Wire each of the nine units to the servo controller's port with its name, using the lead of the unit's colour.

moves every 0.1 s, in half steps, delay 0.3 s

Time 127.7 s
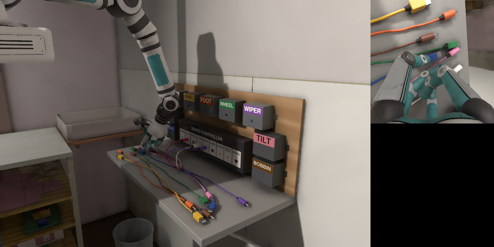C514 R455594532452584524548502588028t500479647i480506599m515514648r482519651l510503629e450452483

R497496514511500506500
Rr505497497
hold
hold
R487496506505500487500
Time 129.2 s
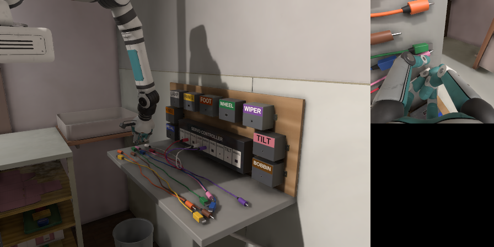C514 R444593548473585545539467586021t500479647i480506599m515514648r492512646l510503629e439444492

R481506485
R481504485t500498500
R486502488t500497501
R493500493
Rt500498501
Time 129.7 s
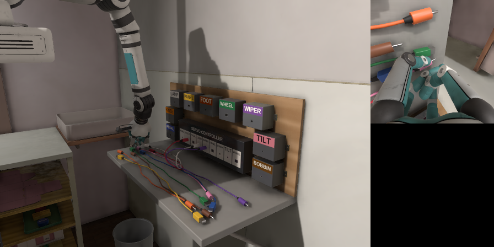C514 R440597546475586545538466586020t500481646i480506599m515514648r492512646l510503629e438446493

Rr500499500
hold
hold
R504486496500500503500t500499500
R513474494500502506500t500500501
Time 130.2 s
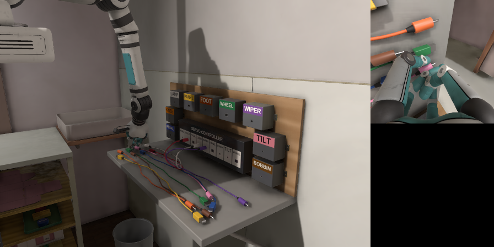C514 R439597545475586545538466586020t500480646i480506599m515514648r492512646l510503629e438446494

R527472491498502515500
R539478486495502524500t500500501
R547488484492502529500
R547494484492502529500
R542496483493502528500
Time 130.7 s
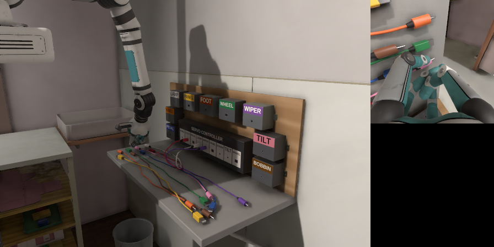C514 R443593544468584544542470586020t500480647i480506599m515514648r492511646l510503629e442444489

R533498486495502524500
R525500488496502517500
R519500491497502511500
R510498496498500507500
R503498497
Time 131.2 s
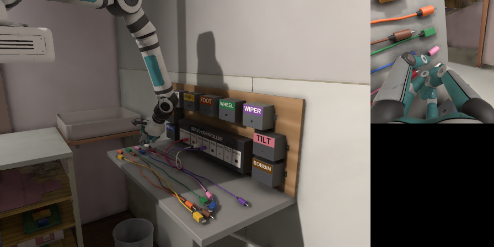C514 R453592540449576540549487586020t500480647i480506599m515514648r492511646l510503629e451454482

hold
hold
R484500504500502500500
R471506510500504500500
R463512515497504500500
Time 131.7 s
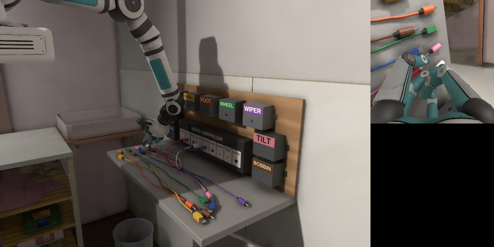C514 R455592540446575539549490586020t500480647i480506599m515514648r492511646l510503629e451456481

R458516517497506500500
R464520514
R474522507500504500500
R486520502
R494514500
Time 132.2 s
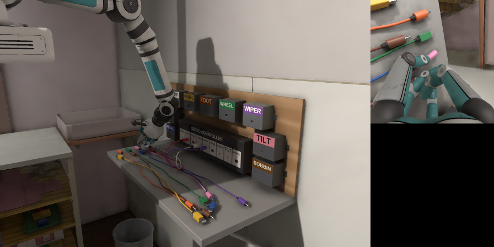C514 R447595544448575540553492585020t500480647i480506599m515514648r492511646l510503629e447457486

R499508499
hold
Rr499501501
Rt500500499r497501501
Rt500504501
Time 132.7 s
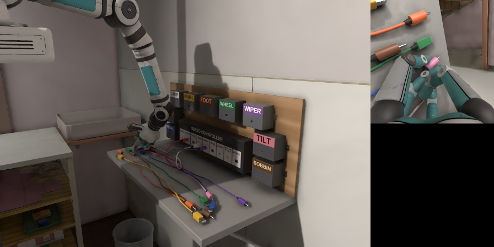C514 R444600545448575541554492584020t500480647i480506599m515514648r493511646l510503629e446461487

Rt500506500r502496500
Rt500506499r504492495
Rt500509497
Rt500508498r503494495
hold
R499498499
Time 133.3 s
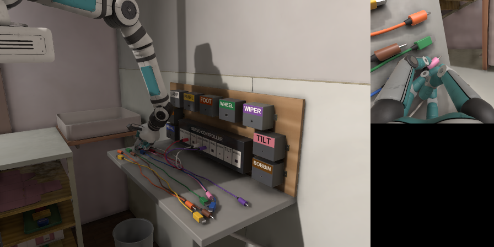C514 R444600545448575540554492584015t500484648i480506599m515514648r495509645l510503629e446461487

hold
hold
hold
R499496499
R499494499
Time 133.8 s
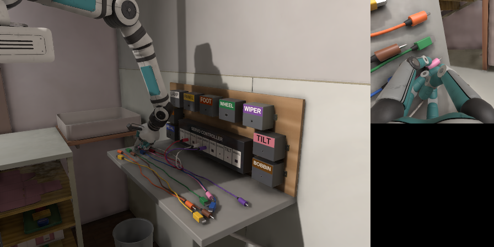C514 R444600545448575540554492584015t500485649i480506599m515514648r495510645l510503629e446461487

R500490497
R500488497
hold
hold
hold
R497474494500502500500
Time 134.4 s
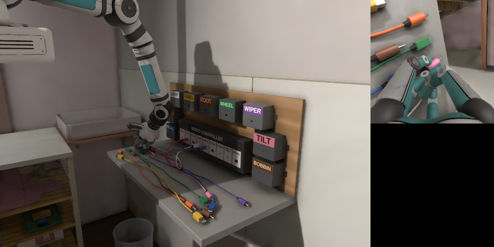C514 R444598545448575540554492584015t500485649i480506599m515514648r495510645l510503629e446459487

R496448490500506500500
R495426483501516499500
R493416471501524499500
R494410454501528499500
R494414437499530499500
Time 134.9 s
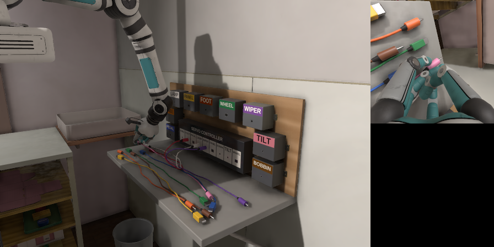C514 R444591544450575542557492582015t500485649i480506599m515514648r495510645l510503629e446453487

R498426421499530499500
R500440408500530497500
R503456400500532497500
R505468395500532500500
R509478394500532500500
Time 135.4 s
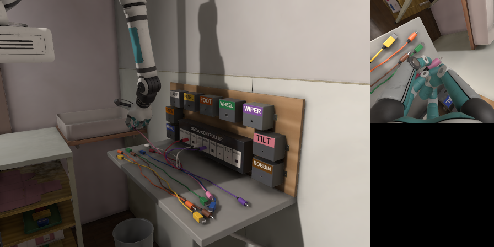C514 R443568526467576556579490561015t500485649i480506599m515514648r495510645l510503629e447421476

R516482393500530497500
R523484395500530497500
R531486398500532497500
R540490401500532497500
R545492404499532499500
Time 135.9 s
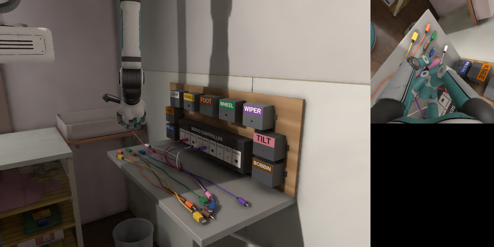C514 R447562498486577563593488535015t500485649i480506599m515514648r495510645l510503629e455412458

R552494406499532499500
R558496412500532497500
R565498417499532496500
R569500421499532496500
R577502430500532497500
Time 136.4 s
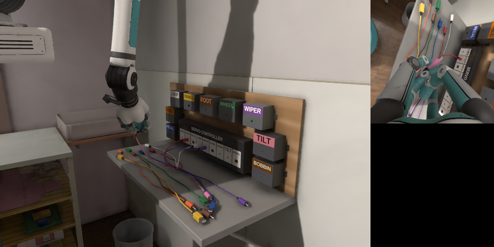C514 R459560475505577564599486509015t500485649i480506599m515514648r495510645l510503629e460410438

R582506441499532499500
R590508459499532499500
R595512476499532496500
R598518497499532496500
R597522517500532497500
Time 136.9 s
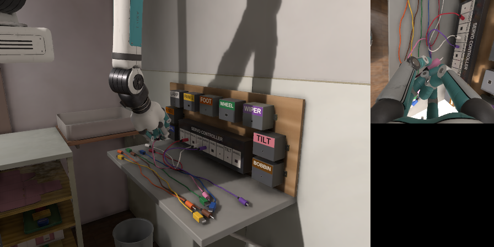C514 R483562455527576558596484476015t500485649i480506599m515514648r495510645l510503629e463412418

R593530531500532497500
R586538535499532496500
R573546536499530496500
R564548534499528496500
R552546531500524497500
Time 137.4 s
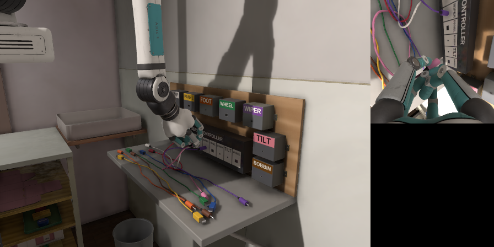C514 R510569459545576547584482449015t500485649i480506599m515514648r495510645l510503629e467421428

R540542526499522499500
R530536521499516499500
R522528518499510499500
R514520512499506499500
R507512505
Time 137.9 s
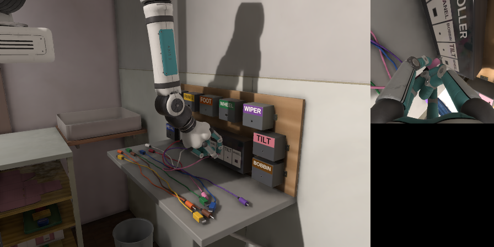C514 R524582466555575536571480433015t500485649i480506599m515514648r495510645l510503629e470434439

R504504502
hold
R497498500
hold
hold
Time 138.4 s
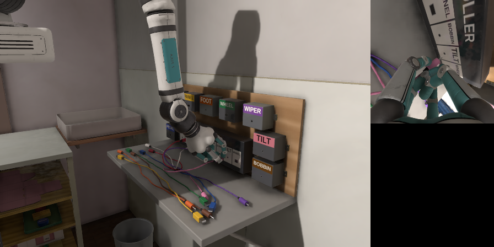C514 R527585467556575534570479431015t500485649i480506599m515514648r495510645l510503629e470438441

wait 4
R497498500
hold
hold
hold
R505496506498496504500
R514494512495494510500
R515496508
R510502502
R504502499
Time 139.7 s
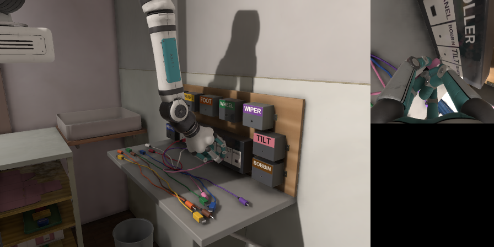C514 R527585469554577535571480433015t500485649i480506599m515514648r495510645l510503629e470437442

R501502499
R501500499503496497500
R503498500505494493500
R504496502501498499500
R505496506497504506500
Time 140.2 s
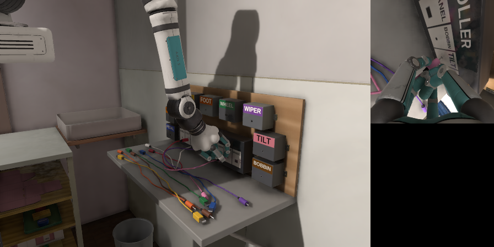C514 R530585469552578534572481434015t500485649i480506599m515514648r495510645l510503629e470438442

hold
hold
hold
R506498503
R508498506
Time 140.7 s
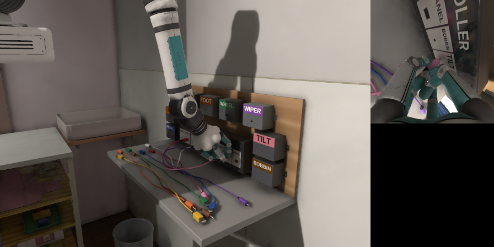C514 R531585470552578535573481434015t500485649i480506599m515514648r494510644l510503629e470438442

R510498508
R511498506
R510496505
hold
Rm501499499
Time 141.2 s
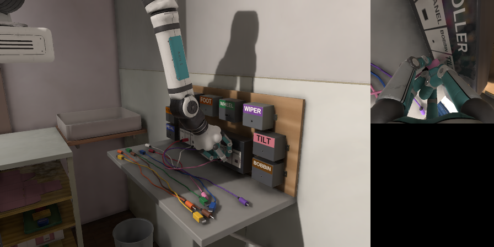C514 R532585471551579535573482434015t500485649i480506599m515514648r493509644l510503629e470439442

Rm502498499
Rt500494500m497505499r498503500
Rt500493501m497507500
Rt500493501r499504500
Rt500493501m500509502r498504500
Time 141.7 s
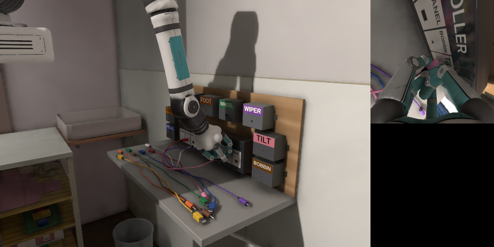C514 R532585471551579535573482434015t500484649i480506599m513512646r492509644l510503629e470439442

Rt500496500m504508503
Rt500500499m507506503r497503500
Rt500503498m510503503r497503500
Rm509502503r497503500
Rm509501502
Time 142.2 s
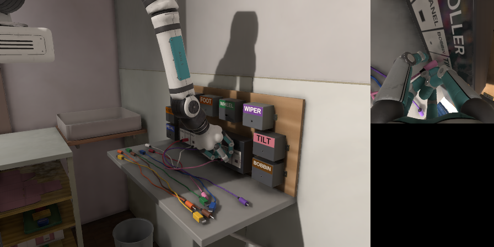C514 R532585472552578535573481434025t500475650i480506599m507518645r490514644l510503629e470439443

Rt500500501m508500502
Rt500499501
Rm507499502
R504496502499500499500m507499502
Rm507499502
Rm508500502
